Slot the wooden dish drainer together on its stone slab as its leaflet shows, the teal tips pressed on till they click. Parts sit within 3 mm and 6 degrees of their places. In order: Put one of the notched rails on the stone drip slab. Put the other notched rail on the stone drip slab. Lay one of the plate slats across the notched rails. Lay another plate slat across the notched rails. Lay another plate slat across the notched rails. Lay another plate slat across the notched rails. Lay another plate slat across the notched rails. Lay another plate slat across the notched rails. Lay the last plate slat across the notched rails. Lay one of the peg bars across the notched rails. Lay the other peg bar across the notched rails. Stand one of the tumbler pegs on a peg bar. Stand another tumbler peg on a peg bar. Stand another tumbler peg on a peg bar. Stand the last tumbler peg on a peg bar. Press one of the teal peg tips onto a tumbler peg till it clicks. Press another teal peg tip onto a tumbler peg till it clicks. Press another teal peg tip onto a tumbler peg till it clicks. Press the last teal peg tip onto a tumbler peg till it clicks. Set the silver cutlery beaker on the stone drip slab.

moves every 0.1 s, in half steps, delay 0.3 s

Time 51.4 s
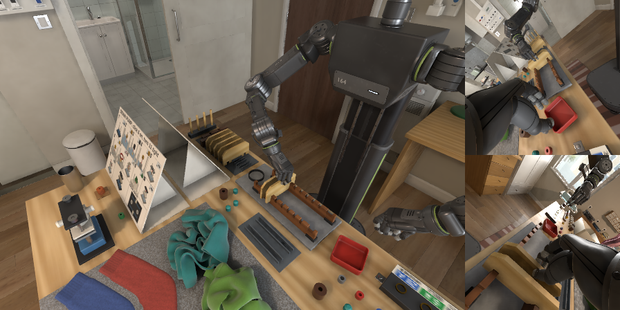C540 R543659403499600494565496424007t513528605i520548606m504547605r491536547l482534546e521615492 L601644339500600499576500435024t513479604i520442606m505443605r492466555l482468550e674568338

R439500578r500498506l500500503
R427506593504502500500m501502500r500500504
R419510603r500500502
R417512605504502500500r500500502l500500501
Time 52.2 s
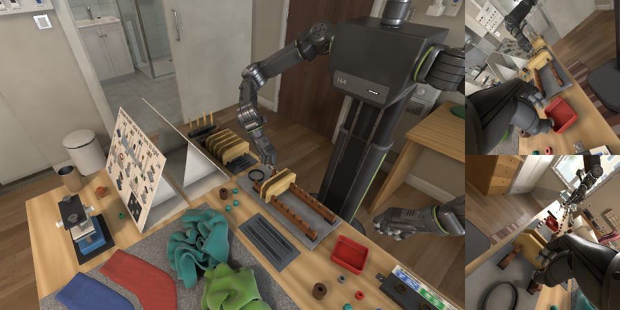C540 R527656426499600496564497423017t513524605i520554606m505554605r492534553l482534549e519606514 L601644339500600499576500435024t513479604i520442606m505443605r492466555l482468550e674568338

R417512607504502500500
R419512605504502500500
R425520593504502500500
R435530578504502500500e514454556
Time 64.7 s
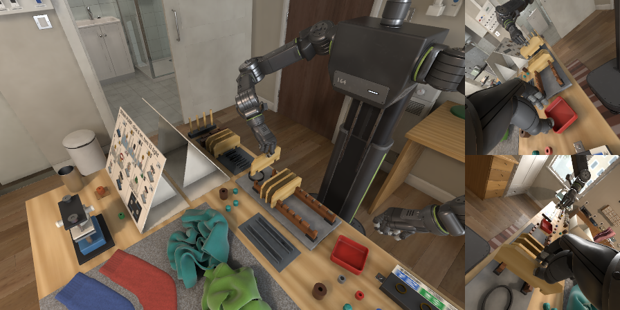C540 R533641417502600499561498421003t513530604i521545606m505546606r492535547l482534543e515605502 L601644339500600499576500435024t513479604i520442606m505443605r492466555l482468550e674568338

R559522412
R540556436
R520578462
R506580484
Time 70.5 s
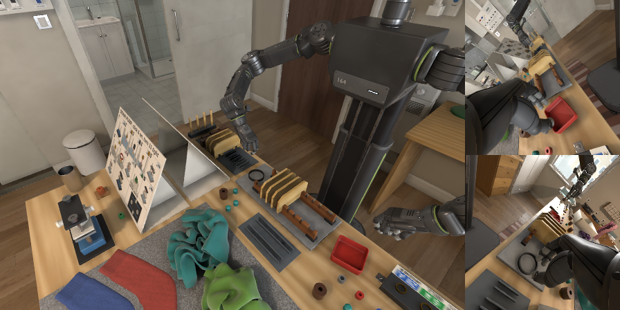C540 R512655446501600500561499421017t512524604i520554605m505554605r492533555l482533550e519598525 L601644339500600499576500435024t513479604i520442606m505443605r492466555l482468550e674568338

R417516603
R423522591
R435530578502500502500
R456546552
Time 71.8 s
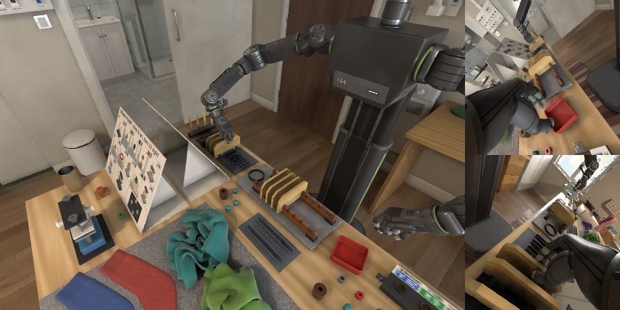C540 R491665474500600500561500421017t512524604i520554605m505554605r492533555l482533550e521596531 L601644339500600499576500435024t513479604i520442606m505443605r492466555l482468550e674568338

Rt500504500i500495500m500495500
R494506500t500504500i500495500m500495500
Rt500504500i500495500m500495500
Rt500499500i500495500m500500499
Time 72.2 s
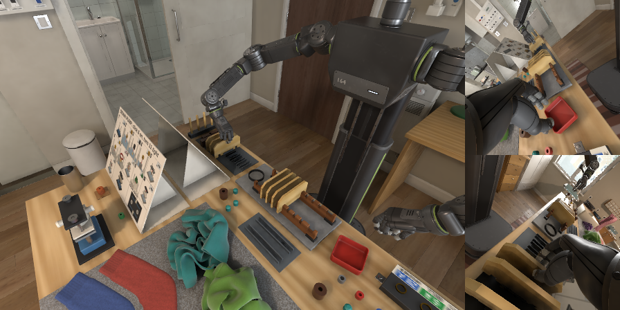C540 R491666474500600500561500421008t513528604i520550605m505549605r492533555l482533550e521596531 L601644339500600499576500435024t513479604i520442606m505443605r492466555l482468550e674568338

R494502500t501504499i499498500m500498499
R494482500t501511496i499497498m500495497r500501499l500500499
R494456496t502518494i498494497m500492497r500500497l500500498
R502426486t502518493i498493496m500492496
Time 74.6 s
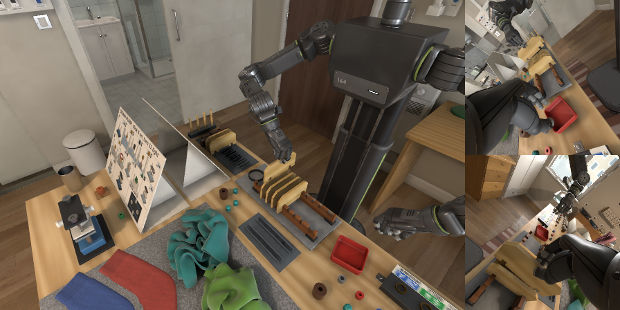C540 R543637403502600498561497421003t513530604i520546605m507546605r492535547l482535543e515606490 L601644339500600499576500435024t513479604i520442606m505443605r492466555l482468550e674568338

R536566440
R518582468m498491495r500501500
R504580486
R498556496
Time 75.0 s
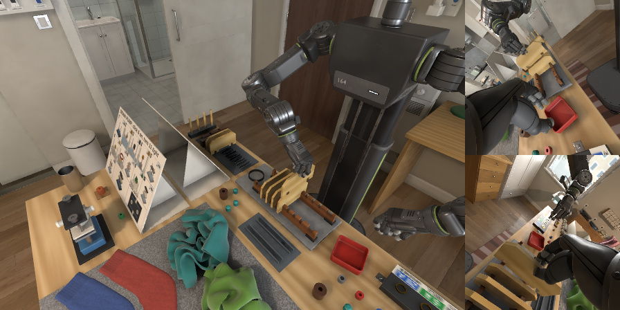C540 R554641388503600498561497421003t513530604i520546605m507546605r492535547l482535543e519609475 L601644338500600499576500435024t513479604i520442606m505443605r492466555l482468550e674568338

hold
hold
hold
R494506498
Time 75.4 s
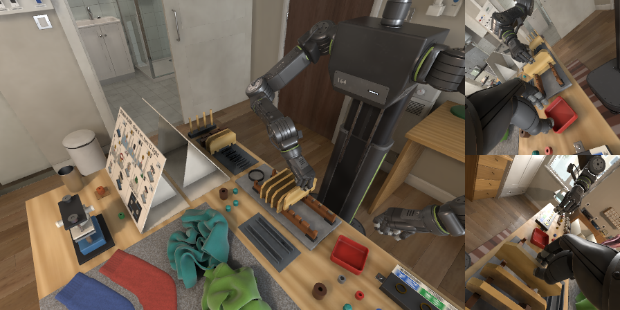C540 R555650387503600497561496421003t513530604i520546605m506545605r492536547l482535543e522613475 L601644339500600499576500435024t513479604i520442606m505443605r492466555l482468550e674568338

hold
Ri498494498l501499502
hold
Rl501499503
Ri499493497
Rl501499502
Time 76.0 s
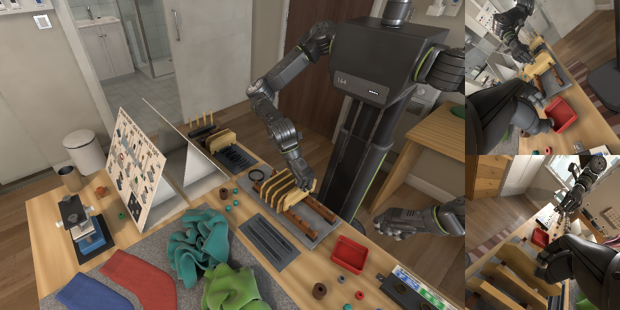C540 R555651387502600497561496421003t513530604i520547605m506545605r492536547l482534543e522613475 L601644339500600499576500435024t513479604i520442606m505443605r492466555l482468550e674568338

hold
hold
hold
hold
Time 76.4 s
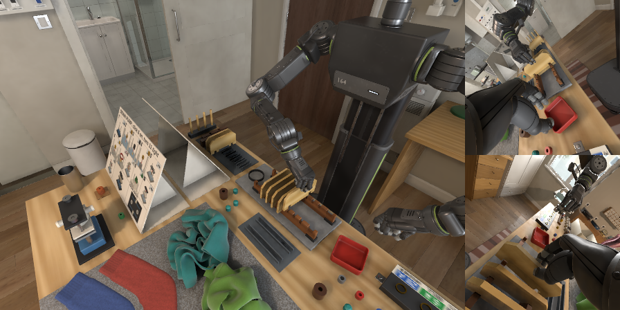C540 R555651387502600497561496421003t513530604i520546605m506545605r492536547l483533546e522613475 L601644339500600499576500435024t513479604i520442606m505443605r492466555l482468550e674568338

hold
hold
hold
R496504496
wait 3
R494508496500496500500
R494512496500492500500
R494518496500492500500
R494520496
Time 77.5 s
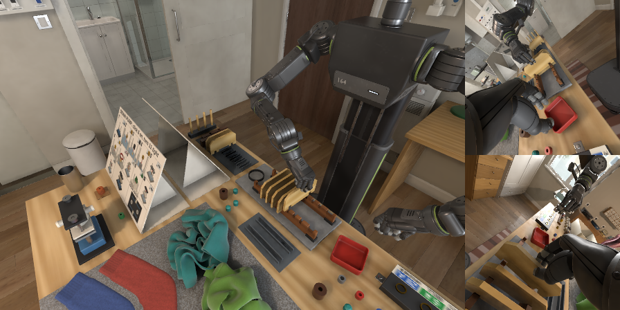C540 R555651386502600497561496421003t513530604i520546605m506545605r492536547l483533546e522613474 L601644339500600499576500435024t513479604i520442606m505443605r492466555l482468550e674568338

R494524496
R494524498
R496524498
R498522498498498502500
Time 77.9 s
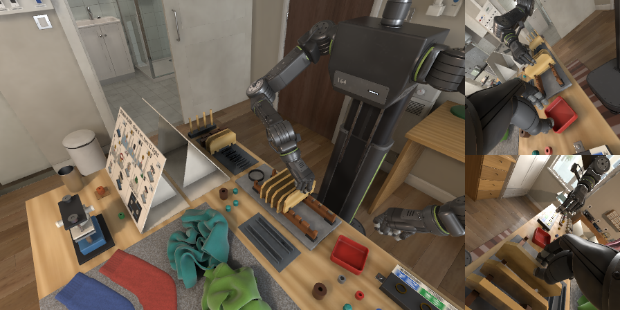C540 R555653386502600497564496423003t513530604i520546605m506545605r492536547l483533546e523614474 L601644339500600499576500435024t513479604i520442606m505443605r492466555l482468550e674568338

R498524498
R498526500498500504500
R498526500498500504500
R498522500498500504500
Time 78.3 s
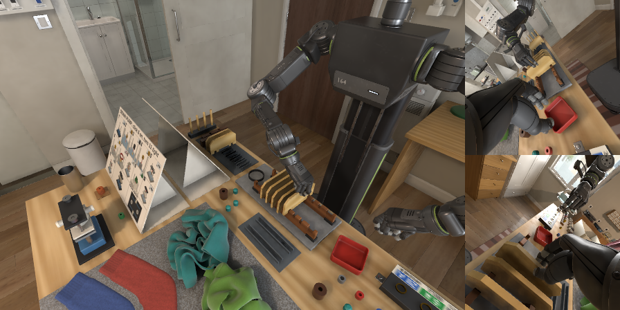C540 R555656386502600496565496424003t513530604i520546605m506545605r492536547l483533546e524615474 L601644339500600499576500435024t513479604i520442606m505443605r492466555l482468550e674568338

hold
hold
R496506498
hold
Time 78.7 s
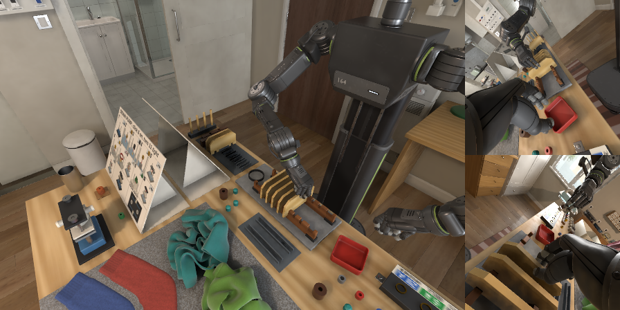C540 R555659386500600495565496424003t513530604i520546605m506545605r492536547l483533546e525616475 L601644339500600499576500435024t513479604i520442606m505443605r492466555l482468550e674568338

hold
Rt500508498i499497499m499495498l500499501
R494504498t501500500i500500501m500499500l500500501
R494502498t500499500i500501500m500501500l500501500
R494500498t500499500i500502500m500502500l500501499
R494486500t500498499i500502499m500502499
R490470506t500498500i500503500m500503500
R476472526t500496500i500505500m500507500r500498502l500500501
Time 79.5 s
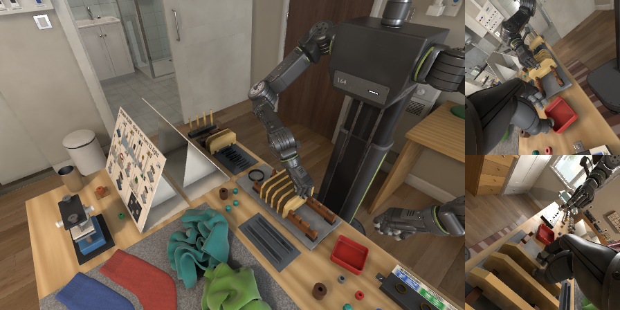C540 R555659386500600495565497424007t513528605i520548606m506547606r492536547l482533546e524616475 L601644339500600499576500435024t513479604i520442606m505443605r492466555l482468550e674568338

R458484550t500497500i500505500m500506500r500498505l500500502
R439498576r500500504l500500503
R425504591502500500500r500500503
R419508601r500500502
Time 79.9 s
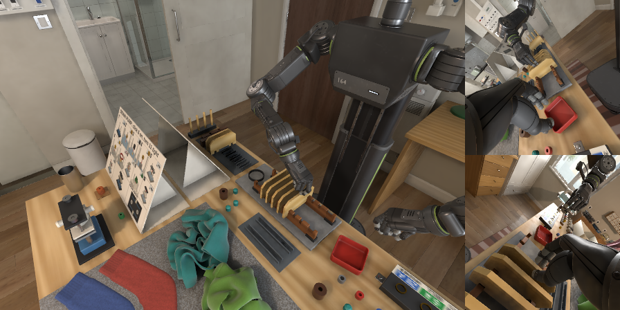C540 R553655390499600495564496424015t513525604i520552605m506553605r492534549l482533547e522614479 L601644339500600499576500435024t513479604i520442606m505443605r492466555l482468550e674568338

R417510605504502498500l500500501
R415510607r500500502
R415510607
R413508609r500500502l501500501
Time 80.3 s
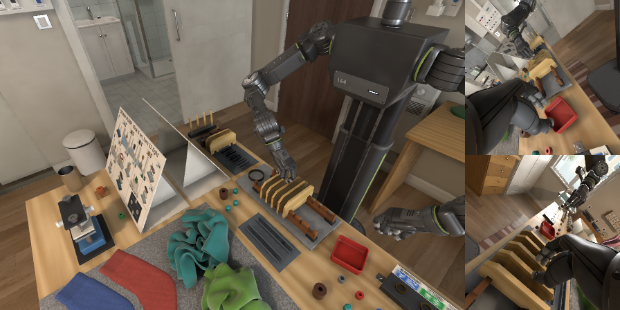C540 R541655406499600495564497423017t513524604i520554605m506554605r492534553l482533549e518611495 L601644339500600499576500435024t513479604i520442606m505443605r492466555l482468550e674568338

R413510609504502500500
R413508609e505440614
R415510607e509438606
R413508607r500500501
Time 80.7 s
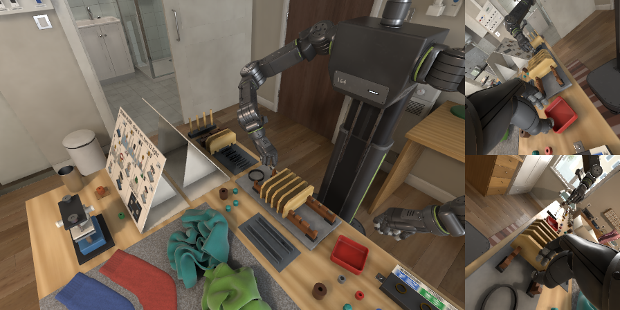C540 R527655425500600496563497423017t513524604i520554605m506554605r492534555l482533550e517605512 L601644339500600499576500435024t513479604i520442606m505443605r492466555l482468550e674568338

R413510607502502500500
R413510607
R413508607504502500500
R413508607
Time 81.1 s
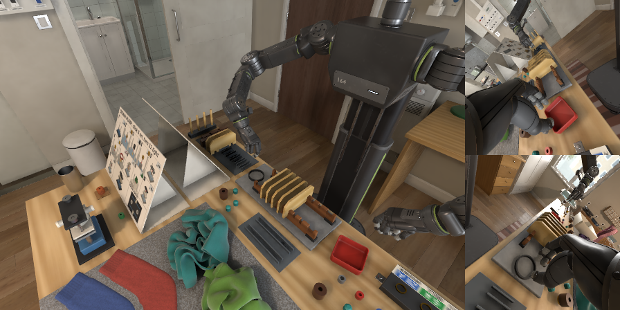C540 R514656443500600497563498422017t513524604i520554605m506554605r492534555l482533550e518598524 L601644339500600499576500435024t513479604i520442606m505443605r492466555l482468550e674568338

R413508607
R413510607502502500500
R415512603
R423518593
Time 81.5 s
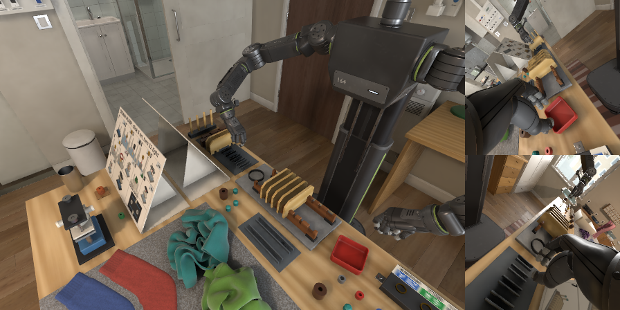C540 R500657461500600498562498422017t513524604i520554605m506554605r492534556l482533550e520593531 L601644339500600499576500435024t513479604i520442606m505443605r492466555l482468550e674568338

R433528578502502502500
R454542552
R472554526e510488520
R484546510
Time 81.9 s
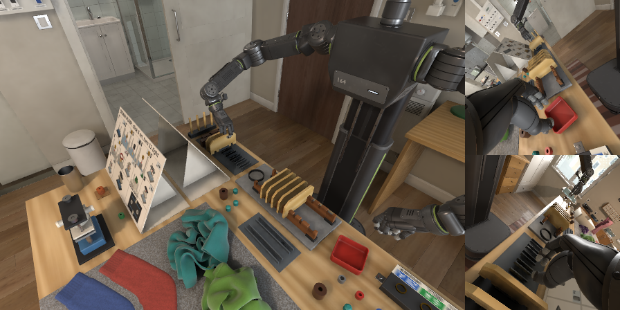C540 R488659477500600498562498421017t513524604i520554605m506554605r492534556l482533550e521592534 L601644339500600499576500435024t513479604i520442606m505443605r492466555l482468550e674568338

hold
R492514500502500500500
hold
hold
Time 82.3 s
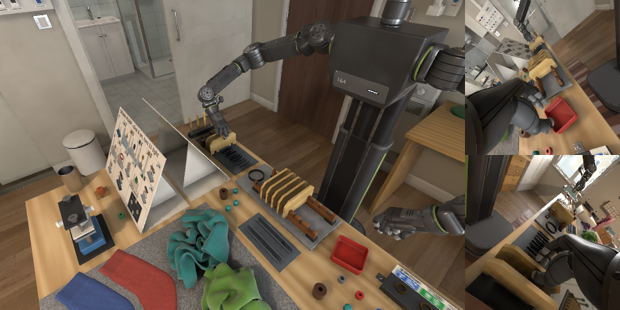C540 R486665481500600499561499421017t513524604i520554605m506554605r492534556l482533550e520594531 L601644339500600499576500435024t513479604i520442606m505443605r492466555l482468550e674568338

hold
Rt500504500i500495500m499495500
R492508498
Rm500495500
Rt499503500i499495500m500495500
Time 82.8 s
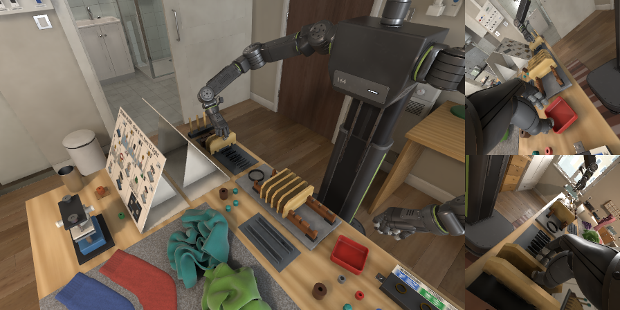C540 R486665481500600500561500421017t513524604i520554605m506554605r492534556l482533550e520594531 L601644339500600499576500435024t513479604i520442606m505443605r492466555l482468550e674568338

R494506498t499503500i500495500m500495500
Rt500503500i500495500m500495500
Rt500499500m500499500
R492502500t501507498i499497499m500498498r500500499l500500499
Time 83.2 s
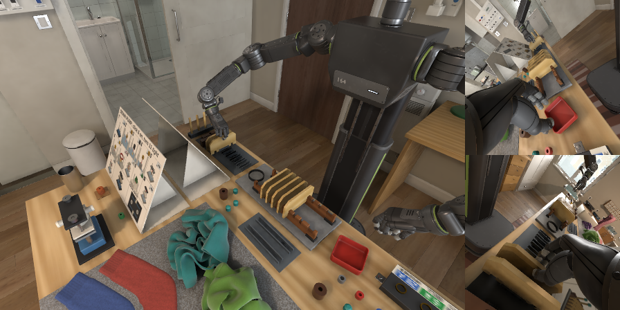C540 R486666481500600500561500421007t513528604i520548605m505548605r492534556l482533550e520594531 L601644339500600499576500435024t513479604i520442606m505443605r492466555l482468550e674568338

R492480500t501513496i498495498m499495497r500500497l500500498
R494452498t502518493i498494497m499493496
R502424486t502516494i498493497l500500498
R516410468t502516494i498492496m500492496r500500498l500500498
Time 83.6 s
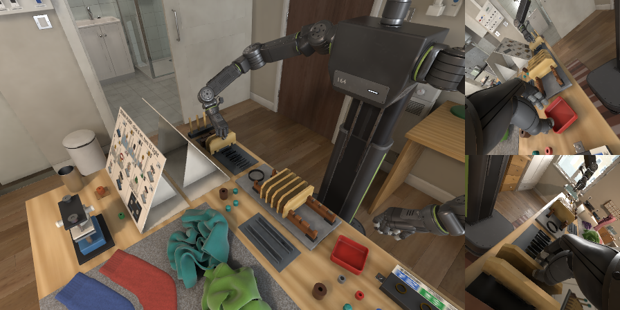C540 R486665481500600500561500421005t513528604i520545606m505546605r492534555l482533550e520594531 L601644339500600499576500435024t513479604i520442606m505443605r492466555l482468550e674568338

R538424440i498491496r500500498
R557448414r500500498l501500498
R569470397498500498500r500500498
R575480389
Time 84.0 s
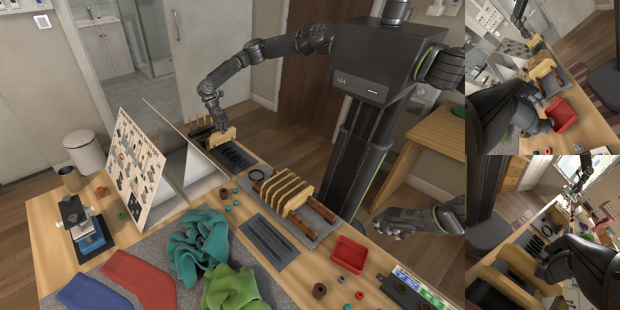C540 R488653478499600500561500421003t513530604i520546605m505546605r492534552l482533547e520588535 L601644339500600499576500435024t513479604i520442606m505443605r492466555l482468550e674568338

R577484387r500500498l500500498
R579486387e496500494
R579486385496500498500e490502484
R577488385r499501498l500501499e488510474
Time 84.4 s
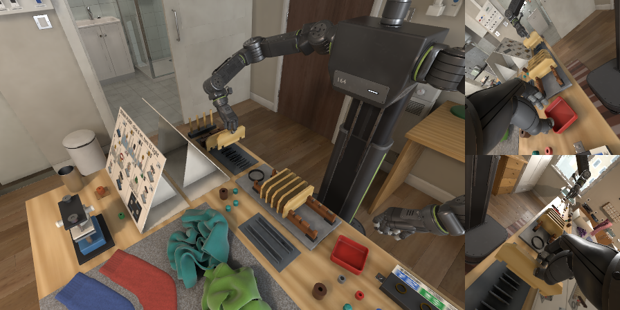C540 R500646461500600500561500421003t513530604i520546605m506546605r492534550l483533546e519590533 L601644339500600499576500435024t513479604i520442606m505443605r492466555l482468550e674568338

R577488385
R577486387
R577486387
R577486387498502498500
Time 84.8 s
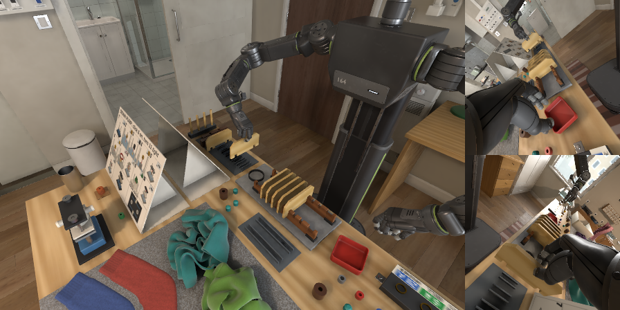C540 R514644443500600499561499421003t513530604i520546605m506546605r492534548l482534544e516594524 L601644339500600499576500435024t513479604i520442606m505443605r492466555l482468550e674568338

R577486387r500501499l500501499
R577486385496500498500
R577486387
R577486385
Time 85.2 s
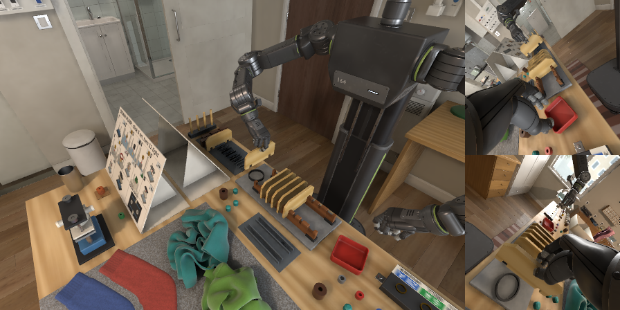C540 R528641424501600499561498421003t513530604i520546605m506546605r491535548l482534543e514601509 L601644339500600499576500435024t513479604i520442606m505443605r492466555l482468550e674568338

R579486387
R579486385
R577492387498502500500
R573502393e525508402
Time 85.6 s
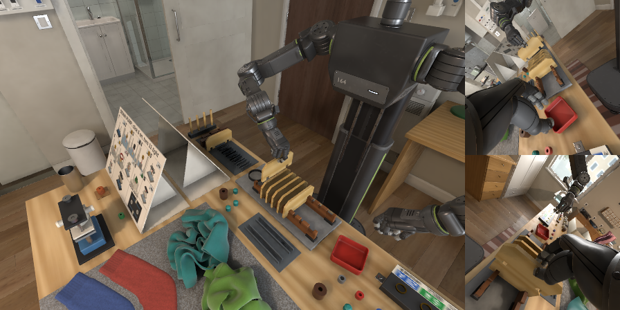C540 R542638405502600498561497421003t513530604i520546605m506546605r491535547l482535543e514605490 L601644339500600499576500435024t513479604i520442606m505443605r492466555l482468550e674568338

R557534414e529514428
R538564438498500500500
R520582464
R506580484
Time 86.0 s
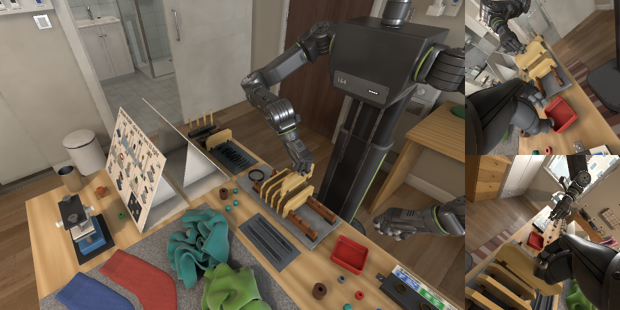C540 R555637387502600498561497421003t513530604i520546605m506546605r491535547l482535543e519607472 L601644339500600499576500435024t513479604i520442606m505443605r492466555l482468550e674568338

R498558494
hold
hold
R496508498
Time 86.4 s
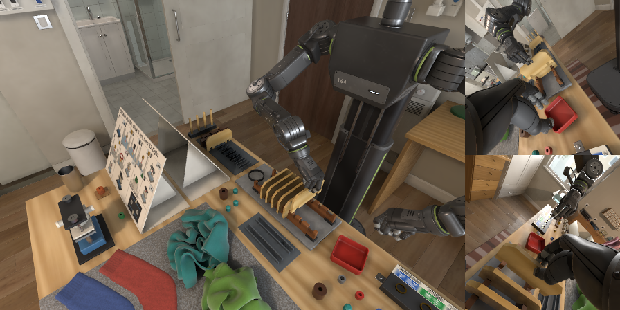C540 R560648381502600497561496421003t513530604i520546605m506546605r491535547l482535543e523612469 L601644339500600499576500435024t513479604i520442606m505443605r492466555l482468550e674568338

hold
hold
Rt501515494i498492497r500501500l501499502
hold
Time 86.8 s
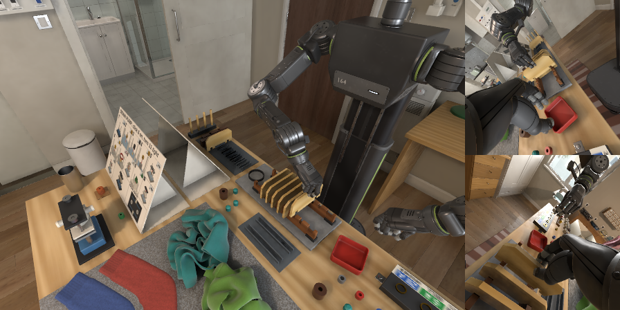C540 R560651381502600496561496421003t513530604i520546605m506546605r491535547l482535543e524612469 L601644339500600499576500435024t513479604i520442606m505443605r492466555l482468550e674568338

Rl501499503
Rm499492497
Rl501499502
hold
hold
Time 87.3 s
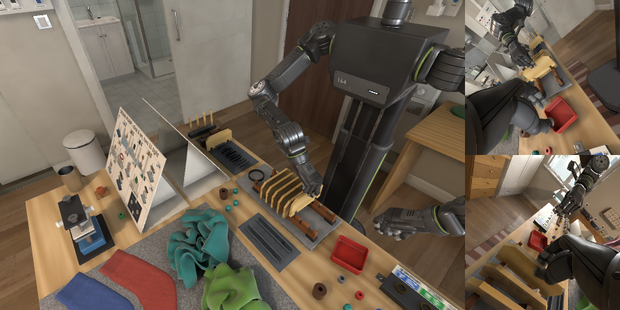C540 R560651381502600496561496421003t513530604i519546605m506546605r492536547l482534545e524612469 L601644339500600499576500435024t513479604i520442606m505443605r492466555l482468550e674568338

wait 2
R496510496500496500500
R496514494500492500500
R496520494500492500500
R496522494
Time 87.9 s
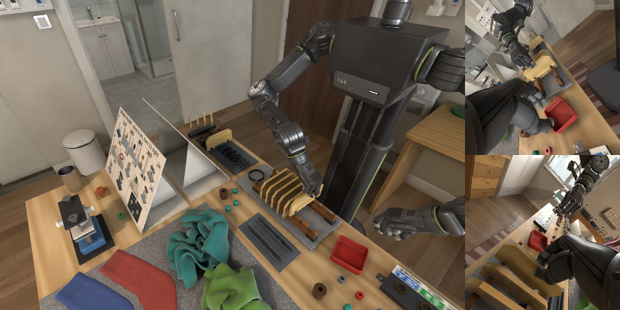C540 R560651381502600496561496421003t513530604i519546605m505546606r492536547l483533546e524612469 L601644339500600499576500435024t513479604i520442606m505443605r492466555l482468550e674568338

R496524496
R496524496
R496522498
R494522498498500500500
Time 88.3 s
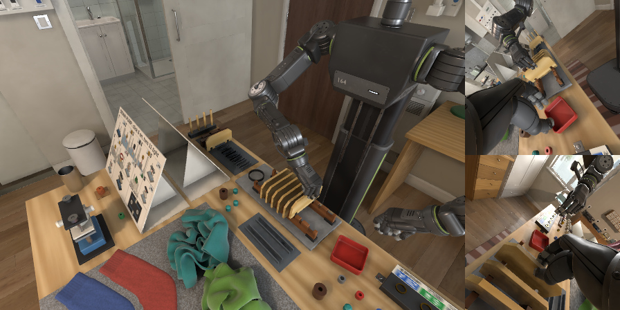C540 R560653380502600496564496423003t513530604i519546605m505546606r492536547l483533546e525613468 L601644339500600499576500435024t513479604i520442606m505443605r492466555l482468550e674568338

R494524500496500500500
R494526502494500500500
R496526502
R496522500496500500500
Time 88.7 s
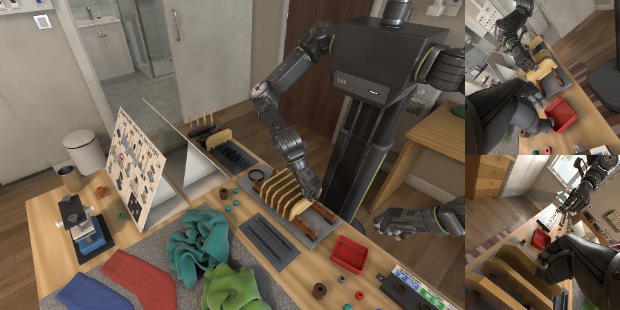C540 R560656380502600496564495423003t513530604i519546605m505546606r492536547l483533546e525614469 L601644339500600499576500435024t513479604i520442606m505443605r492466555l482468550e674568338

hold
R496510498
hold
hold
